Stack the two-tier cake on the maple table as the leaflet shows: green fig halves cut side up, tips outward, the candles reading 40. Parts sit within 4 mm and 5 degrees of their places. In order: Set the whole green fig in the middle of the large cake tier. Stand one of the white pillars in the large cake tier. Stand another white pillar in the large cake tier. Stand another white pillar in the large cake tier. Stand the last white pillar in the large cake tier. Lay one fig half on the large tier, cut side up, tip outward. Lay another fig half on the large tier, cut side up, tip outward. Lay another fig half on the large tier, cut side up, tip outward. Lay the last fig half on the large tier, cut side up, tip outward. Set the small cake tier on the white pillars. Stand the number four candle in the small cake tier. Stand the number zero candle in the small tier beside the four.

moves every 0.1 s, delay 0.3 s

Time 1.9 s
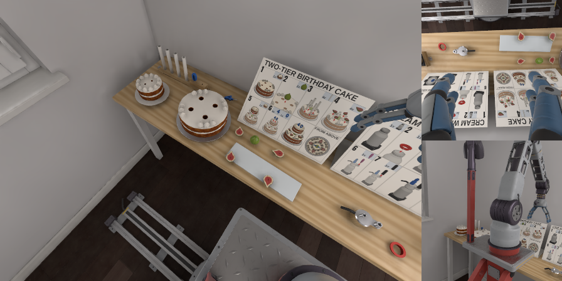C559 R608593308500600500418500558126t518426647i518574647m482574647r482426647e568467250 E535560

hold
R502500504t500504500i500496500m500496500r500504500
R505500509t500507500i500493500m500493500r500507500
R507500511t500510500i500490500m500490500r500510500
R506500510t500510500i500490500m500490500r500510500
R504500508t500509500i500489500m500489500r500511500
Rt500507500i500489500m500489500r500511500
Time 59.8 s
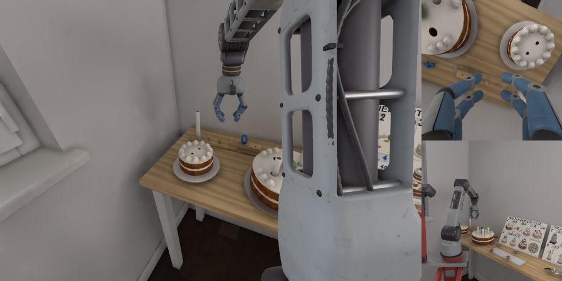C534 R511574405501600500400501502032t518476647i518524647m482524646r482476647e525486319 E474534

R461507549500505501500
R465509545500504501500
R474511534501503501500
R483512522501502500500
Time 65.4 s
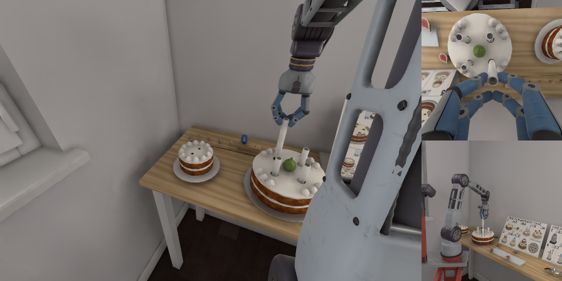C534 R558565375500600500408500538013t518488647i518517647m482507644r482495644e539473288 E474534

R501513500
R500518500
R500525500500500499500
R500531500500500498500
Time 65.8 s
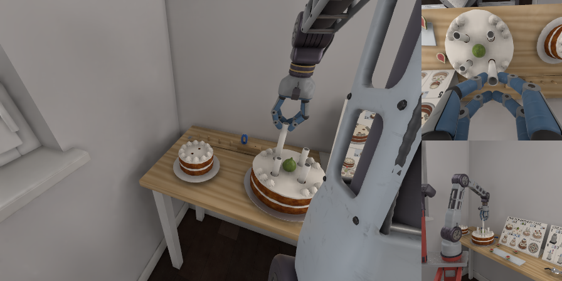C534 R559570375500600502408499538013t518488647i518517647m482507644r482495644e540473289 E474534

R500533500499500498500
R500530500
R500522500500500499500
R500512499
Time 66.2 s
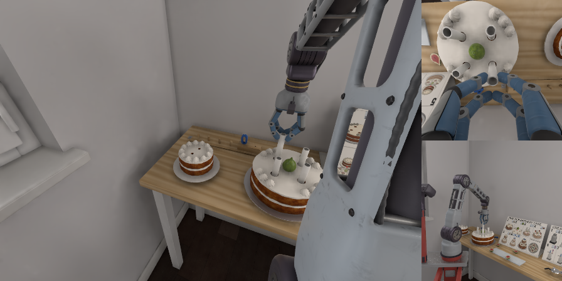C534 R559582375502600501408501538013t518488647i518517647m482507644r482495644e541474294 E474534

hold
R500500500
hold
hold
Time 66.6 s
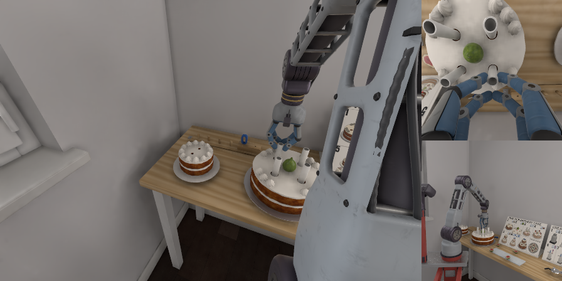C534 R559587375503600501408502538013t518488647i518517647m482507644r482495644e541475297 E474534

Rt500505498i500492498m500497499r500503499
Rt500501500i500499500m500499500r500501500
Rt500499500i500501500m500501500r500499500
hold
Rt500499500i500501500m500501500r500499500
R500499500t500499500i500501500m500501500r500499500
R500492500t500495499i500505499m500505500r500495500
R500485500t500491499i500508499m500511501r500488501
R500482500t500491500i500508500m500513502r500485502
R500484500t500494500i500504500m500511502
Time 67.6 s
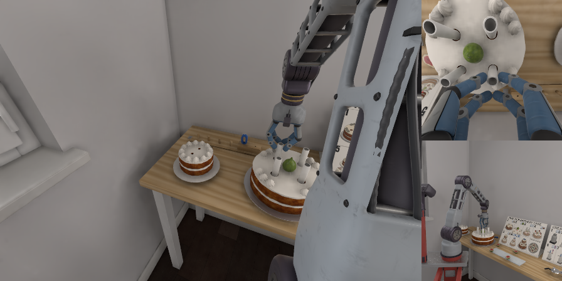C534 R559587375503600501408502538018t518485648i518519647m482509644r482493645e541475296 E474534

R500490500t500498500r500492501
Ri500498500
hold
Rm500501500
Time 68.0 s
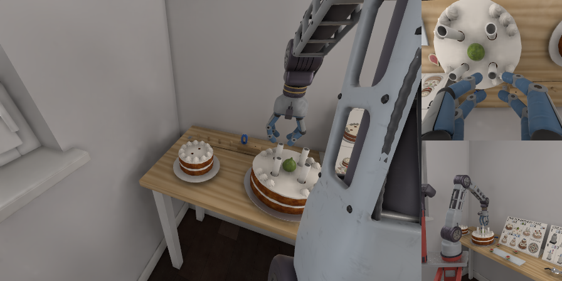C534 R559580375503600501408502538034t518476647i518526647m482521646r482479646e540474293 E474534

hold
hold
R501494488500498500500t500497500i500503500m500504500r500496500
R505488475500496500500t500493500i500507500m500507500r500493500
R518484461500493501500t500491500i500509500m500510500r500490500
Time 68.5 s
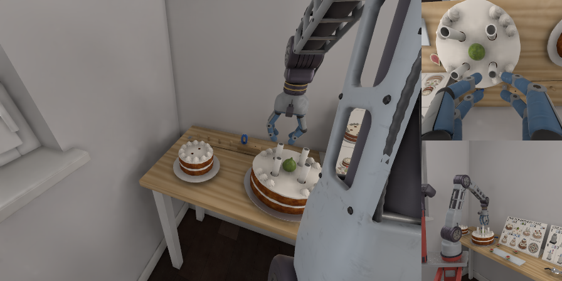C534 R559580375503600501408502538032t518476647i518524647m482524646r482476646e540474293 E474534

R532487455499490501500t500493500
R545494455499489500500
R553506462499488500500i500502500
R558519471499487500500
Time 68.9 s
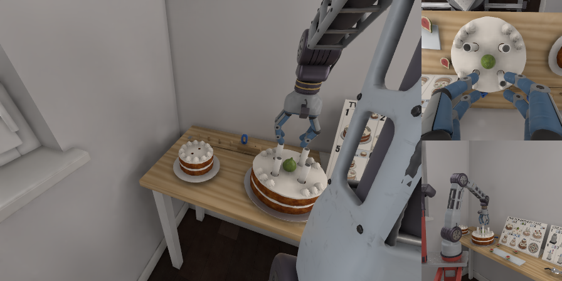C534 R566575361502600501404501529048t518468647i518532647m482532646r482468646e539471280 E474534

R558529479499488500500
R553541490499489500500
R547550498499491500500
R538555506499493499500
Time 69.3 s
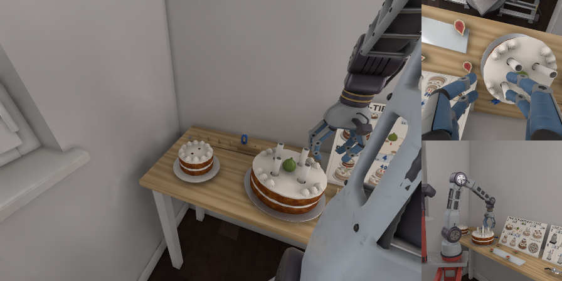C534 R588581348500600501401500512051t518466647i518534647m482534646r482466646e544471279 E474534

R529554511500495499500
R518545512500497499500
R511532509500498499500
R505516505
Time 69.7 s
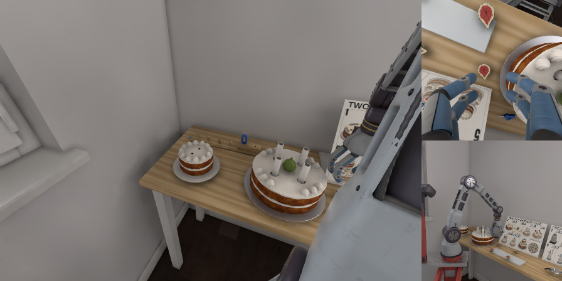C534 R604602349499600500400499501051t518466647i518534647m482534646r482466646e560477295 E474534

R502506502
R500501501
R500500501500500500500
hold
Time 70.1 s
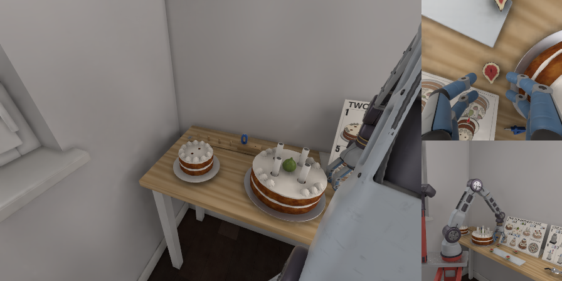C534 R607610352500600500400500500051t518466647i518534647m482534646r482466646e565481301 E474534

R500500500
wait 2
R500509499
R500518498
R500523498
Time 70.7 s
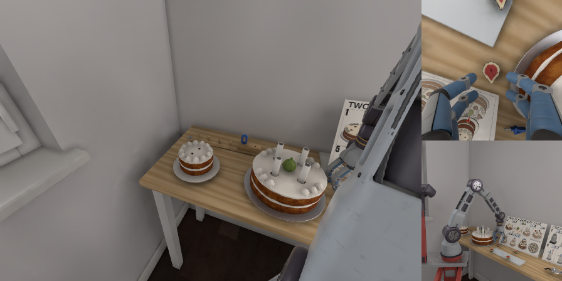C534 R607610352500600500400500500051t518466647i518534647m482534646r482466646e565481301 E474534

R500520499t500502500i500498500m500499500r500502500
R500512500t500506500i500495500m500495500r500505500
Rt500509500i500491500m500492500r500508500
Rt500511500i500489500m500489500r500511500
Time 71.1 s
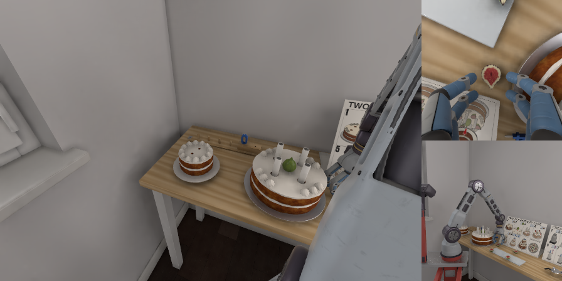C534 R607617351500600500400500500051t518466647i518534647m482534646r482466646e569484305 E474534

Rt500506500i500489500m500489500r500511500
Rt500501500i500500499m500495500r500505500
Rt500500499i500500499m500495500r500505500
Rt500506498i500494498m500498499r500503499
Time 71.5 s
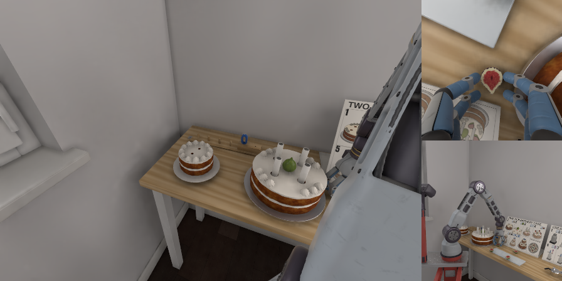C534 R607619351500600500400500500036t518475647i518527647m482526646r482475647e569484305 E474534

Rt500510497i500487497m500493497r500508497
Ri500486497m500492497r500508497
Rm500494498
Rr500503499
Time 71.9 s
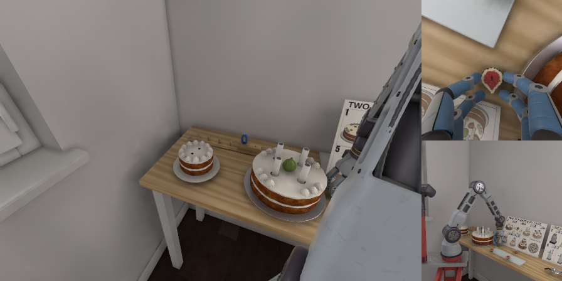C534 R607619351500600500400500500035t518475647i518527647m482520646r482481646e569484305 E474534

hold
hold
R500486500
R500470501
R499451506500501500500
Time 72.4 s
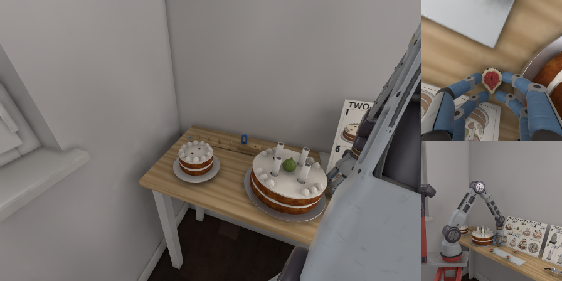C534 R607619351500600500400500500032t518476646i518525647m482513644r482487643e569484305 E474534

R498441513500503500500
R494437524500505500500
R487443534500507501500
R477457544500509501500
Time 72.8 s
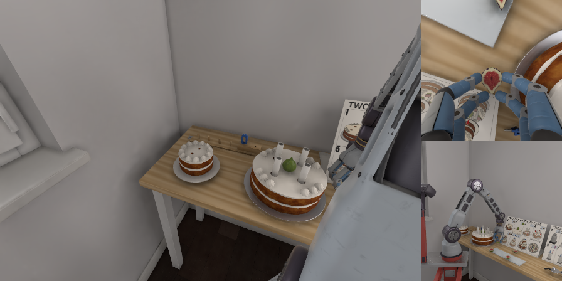C534 R607605353500600500400500501032t518476646i518525647m482513644r482487643e561479297 E474534

R468472550500512500500
R457491550500514500500
R449506543500514501500
R446519527500513501500
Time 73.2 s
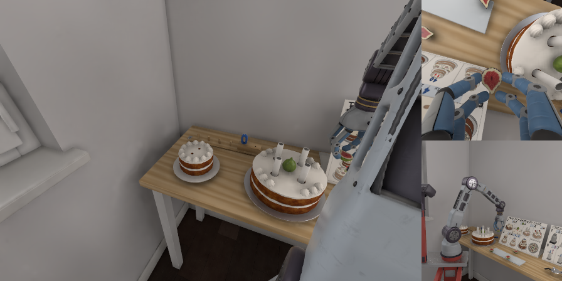C534 R600583368500600500401500512032t518476646i518525647m482513644r482487643e555478299 E474534

R449523512500512501500
R461520497501508500500
R475513488501505500500
R488506489
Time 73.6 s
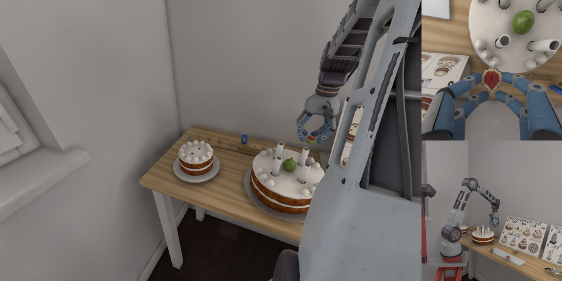C534 R580586383500600500405501531032t518476646i518525647m482513644r482488643e549479306 E474534

hold
hold
hold
hold
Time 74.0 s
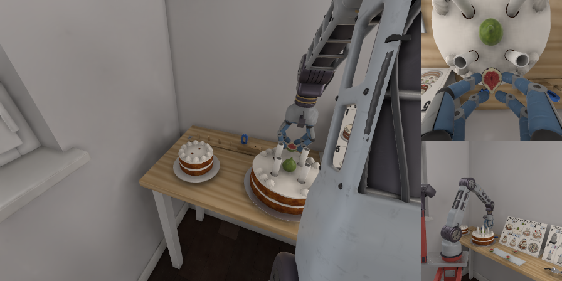C534 R570592379501600500407500537032t518476646i518525647m482513644r482488643e547478304 E474534

R500505500500498500500
R500510501500497500500
R499513501
R499511500
R500507500
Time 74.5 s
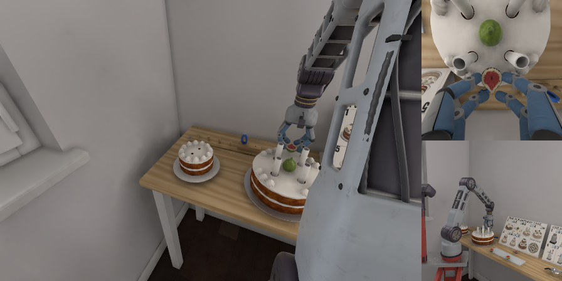C534 R570593380500600500407500536032t518476646i518525647m482513644r482487643e547479305 E474534

hold
hold
hold
Rt500504499i500494499
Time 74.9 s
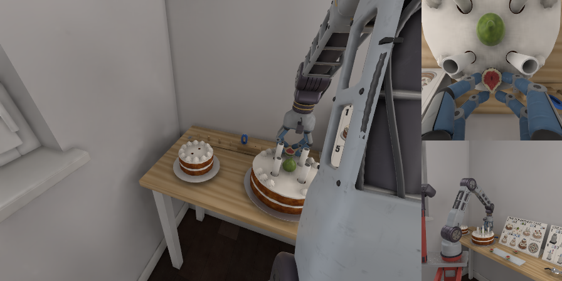C534 R570597380500600500406500535032t518476646i518525647m482513644r482487643e548480307 E474534

Rt500501500i500499500
Rt500499500i500501500m500501500r500499500
Rt500499500
Rt500499500i500501500m500502500r500498500
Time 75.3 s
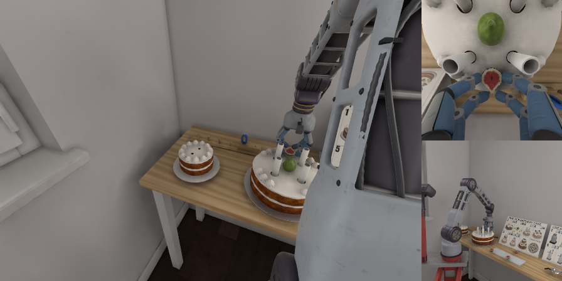C534 R570596380500600500406500535033t518476646i518525647m482513644r482488643e548479307 E474534

Rt500499499m500502500r500498500
Rt500495500i500504500m500506501r500494501
R500499500t500492500i500507499m500513502r500486502
R500492500t500494500i500506499m500514502r500485502
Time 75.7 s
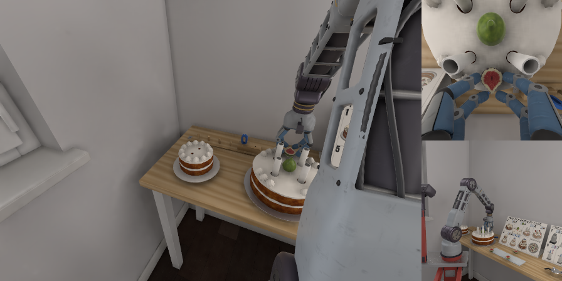C534 R570596380500600500406500535037t518474647i518527647m482514644r482486643e548479307 E474534

R500485500t500498500i500503500m500511502r500488502
R500482500t500501500i500499500m500507501
R500485500r500497501
R500490500
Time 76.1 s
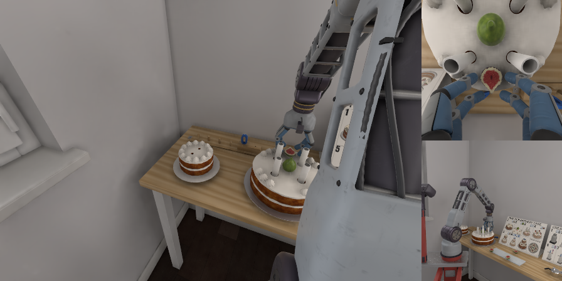C534 R570594380500600500406500535050t518467647i518533646m482526645r482474645e547479305 E474534

Rr500499500
Rr500499500
hold
hold
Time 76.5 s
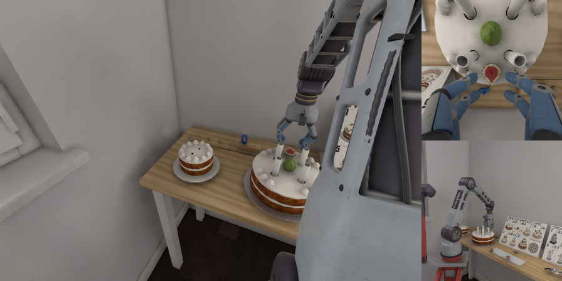C534 R570589380500600500406500535047t518468647i518532647m482531646r482470646e546478303 E474534

R512494500500503500500t500497500i500502500m500503500r500497500
R525486500500506500500
R541480497500513500500t500498500
R553478493500520500500
R561481487500526500500i500501500
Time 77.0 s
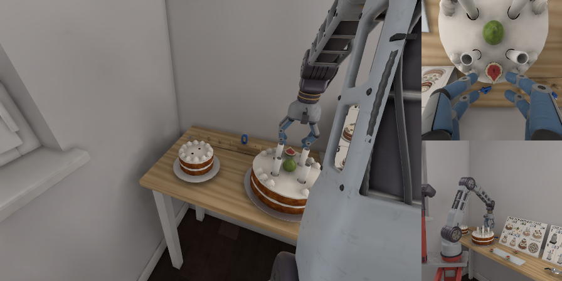C534 R575586380500600500408500539050t518467647i518533646m482533646r482467646e548478302 E474534

R563486482500530500500
R563494476500534500500
R562501470500536500500
R558510465499536499500
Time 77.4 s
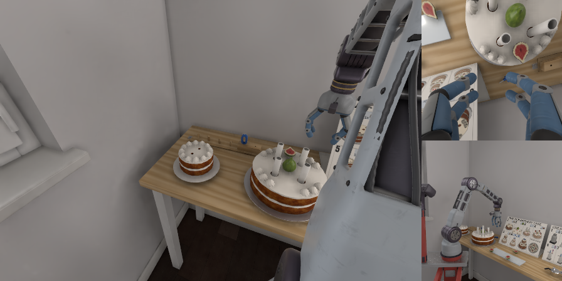C534 R599579375500600500427499568051t518466647i518534646m482534646r482466646e556478301 E474534

R555517462499535499500
R550524460500532499500
R545530459500529500500
R540535458500525500500
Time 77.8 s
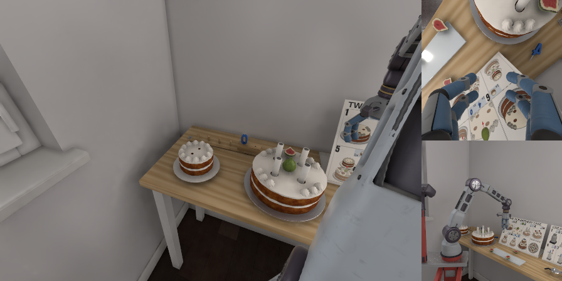C534 R623582361500600500470500595052t518466647i518534646m482534646r482466646e566480298 E474534

R536539458499522499500
R531541459499518499500
R526541462500514499500
R519532470500509499500
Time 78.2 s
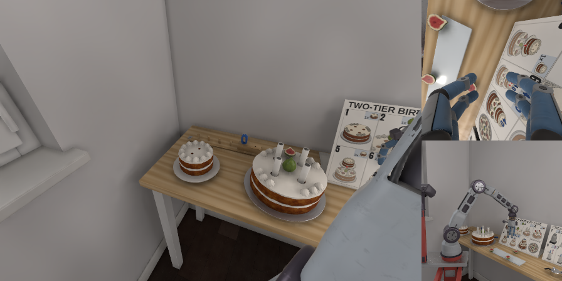C534 R641596344499600500508500600052t518466647i518534646m482534646r482466646e577484296 E474534

R512522480500505499500
R506511491
R502503497
R500500500499500500500
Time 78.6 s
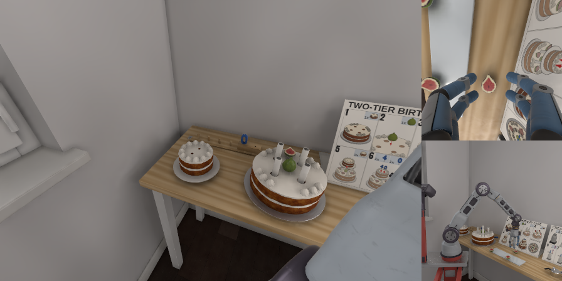C534 R649610331500600500523500597052t518466647i518534646m482534646r482466646e586488294 E474534

hold
hold
hold
R499510500
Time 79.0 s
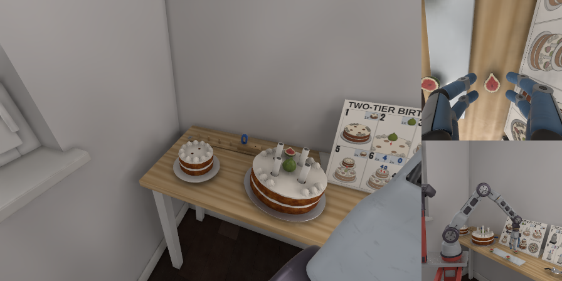C534 R650610330500600500523500597052t518466647i518534646m482534646r482466646e587489294 E474534

R499519500
R499522500
R500518500t500502500i500498500m500499500r500501500
R500511500t500505500i500495500m500495500r500505500
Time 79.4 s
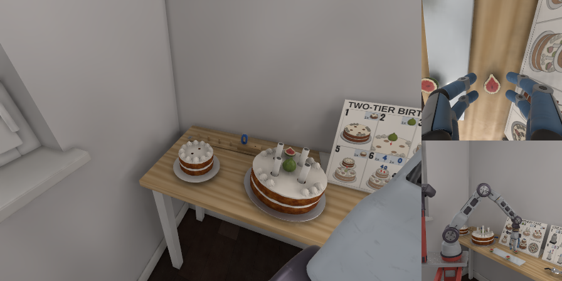C534 R649614331500600500523500597052t518466647i518534646m482534646r482466646e589490295 E474534

R500504500t500508500i500492500m500492500r500508500
Rt500510500i500489500m500489500r500511500
Rt500511500i500489500m500489500r500511500
Rt500503499i500495499m500496499r500504499
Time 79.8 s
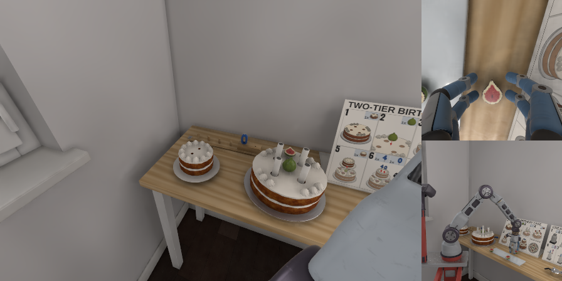C534 R649619331500600500523500597044t518470647i518530647m482530646r482470646e591492297 E474534

Rt500503498i500494497m500492497r500509497
Rt500501498i500496498m500492497
hold
Rm500492498
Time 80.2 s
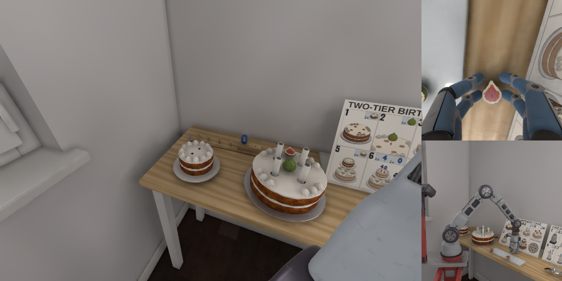C534 R649619331500600500523500597026t518478646i518520646m482526646r482474647e591492297 E474534

hold
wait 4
R498490500500499500500
R493479499500498500500
R478472496500495500500
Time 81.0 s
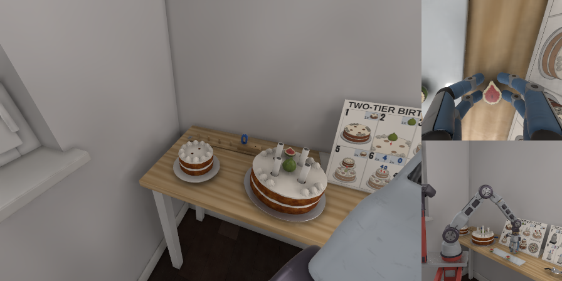C534 R649619331500600500523500597021t518480645i518517644m482525646r482475646e591492297 E474534

R461473492500490500500
R445473490500485500500
R437476490500482500500
R433478491500479501500
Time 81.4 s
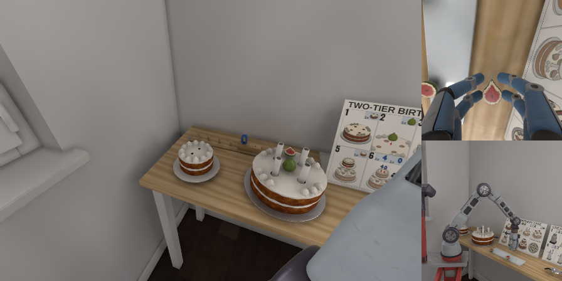C534 R643611329500600500518500598021t518480645i518517644m482525646r482475646e581485292 E474534

R432479491500476501500
R431480493500474501500
R431481495499472501500
R430482498499470501500
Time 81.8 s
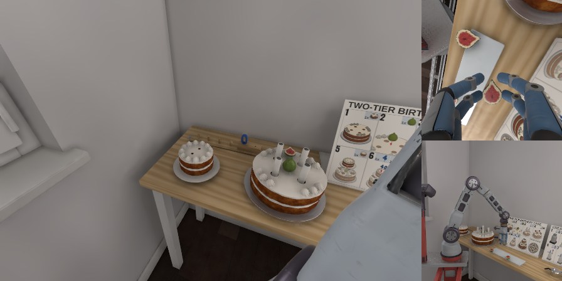C534 R617601325501600500490500600021t518480645i518517644m482525646r482475646e558474282 E474534

R430482501500467501500
R430484506500465501500
R432487512500463501500
R437493520499464501500
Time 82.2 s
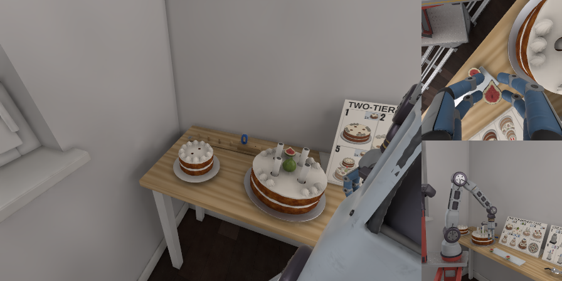C534 R589593323501600500451501587021t518480645i518517644m482525646r482475646e538470268 E474534

R446499527500467502500
R461505528500477502500
R477508523500487502500
R490506514
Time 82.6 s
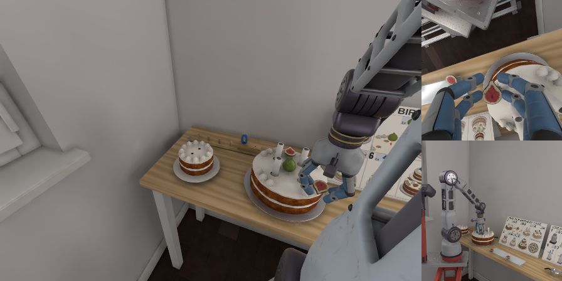C534 R562589329502600500415502552021t518480645i518517644m482525646r482475646e533470261 E474534

R497502506
hold
R500501501500500500500
hold
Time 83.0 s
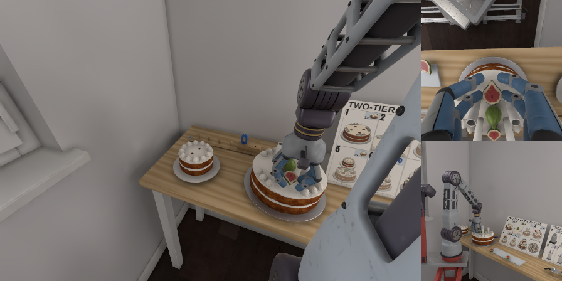C534 R553591337500600500407500537021t518480645i518517644m482525646r482475646e535470266 E474534

R500500500
hold
hold
hold
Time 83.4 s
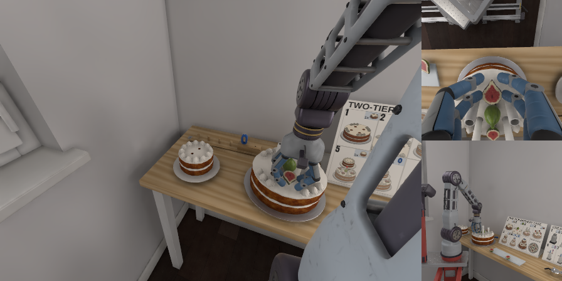C534 R553592337500600500407500537021t518480645i518517644m482525646r482475646e535470267 E474534

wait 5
R500506500
R500511500
R500513500500501500500
R500511500
hold
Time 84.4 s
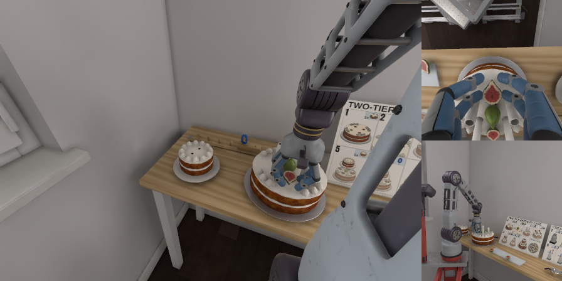C534 R553593337500600500407500537021t518480645i518517644m482525646r482475646e535470268 E474534

R500502500
hold
hold
hold
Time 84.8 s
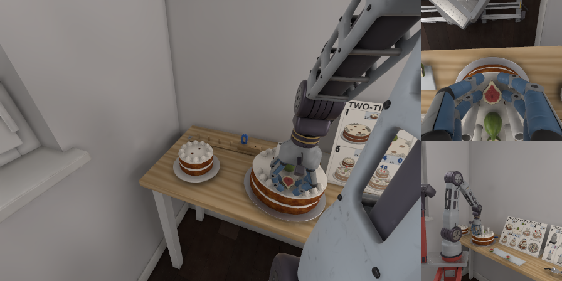C534 R553597337500600500408500538021t518480645i518517644m482525646r482475646e536470271 E474534

hold
Rt500499501i500502501m500494499r500506499
Rt500494502i500508502m500499500r500500499
Rt500490502i500513502m500505501r500495501
Rt500490501i500512501m500506500r500493500
Rm500506501r500494501
Rm500503500
R500499500r500499500
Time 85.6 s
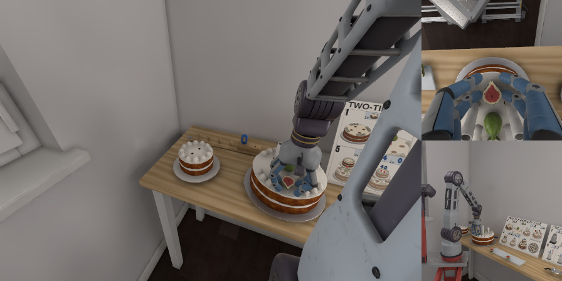C534 R553597337500600500408500538036t518473646i518526646m482527647r482473646e536470271 E474534

R500492500
R500484500
R500482500
R501485500
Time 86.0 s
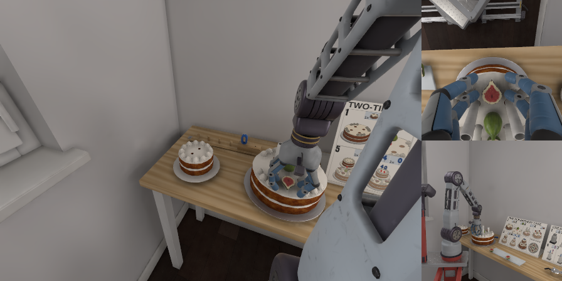C534 R553596337500600500408500538046t518469646i518531646m482531647r482468647e536470270 E474534

R500491500
R500496500
hold
hold
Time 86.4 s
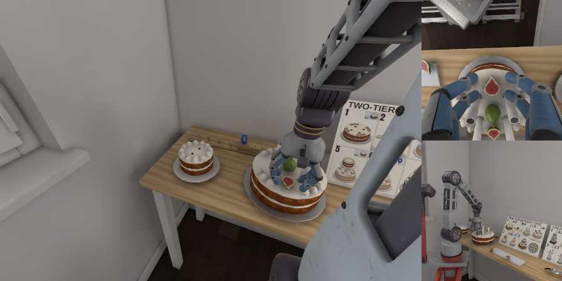C534 R553590337500600500408500538046t518469646i518531646m482531647r482469646e534470265 E474534

hold
R508498491500505500500t500497500i500503500m500503500r500497500
R516495481500511500500
R527493470500520500500m500502500
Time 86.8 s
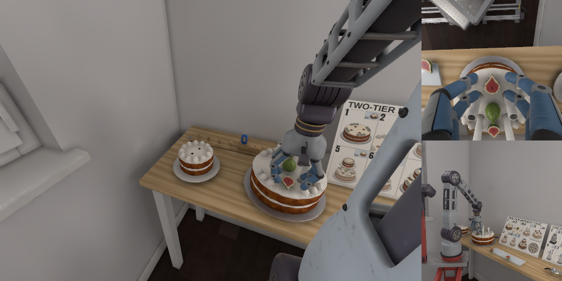C534 R553589337500600500408500538046t518469646i518531646m482531647r482469646e534470265 E474534

R534494465500528500500r500499500
R538496463500534500500
R538500465499537500500
R538503469499539499500
